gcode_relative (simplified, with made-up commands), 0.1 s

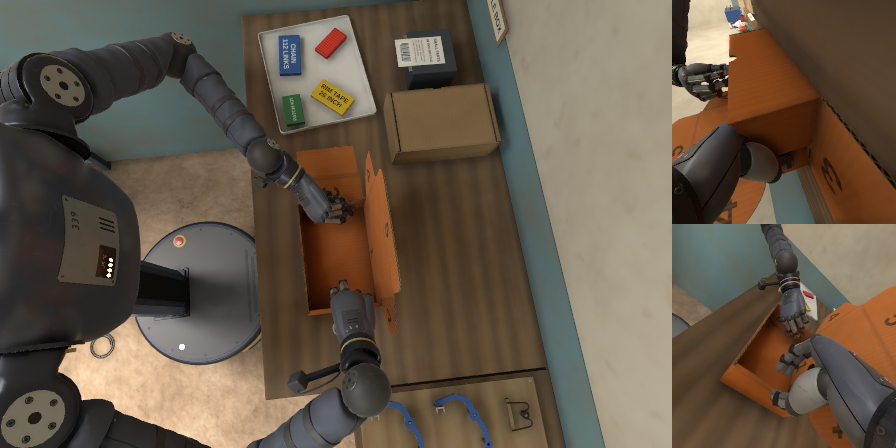R 491 -135 111, 0 10 -99, -3 99 10, 26, tips 15 26 124, 23 67 125, 6 67 125, -10 40 65, -22 40 58. L 532 89 39, 87 2 -49, -3 100 -1, 0, tips 15 -40 124, 24 -52 126, 5 -51 124, -10 -43 56, -22 -41 51. Base. Camera 474 -149 902, 3 23 -97, 99 -12 0

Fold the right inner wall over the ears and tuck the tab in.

T1 G91 G1 X-0.1 Y-0.2 Z1.2 A0.0 B0.0 C0.0 S26.7
